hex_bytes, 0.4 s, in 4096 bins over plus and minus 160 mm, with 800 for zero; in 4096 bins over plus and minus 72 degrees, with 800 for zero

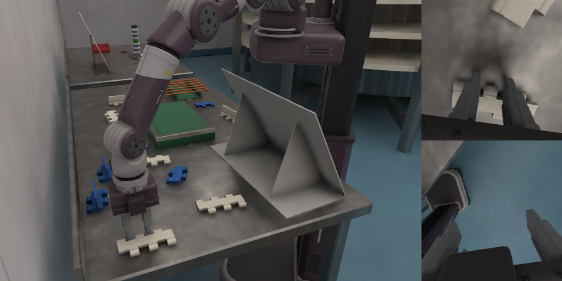R 214 143 1642, 0 100 0, 22 0 98, 94. L -160 502 566, 1 100 1, 92 -1 40, 32. Base. Camera 520, 0 44 90, 100 0 0

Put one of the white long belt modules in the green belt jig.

8008008008008008000007F5800815809806800FFF800800800
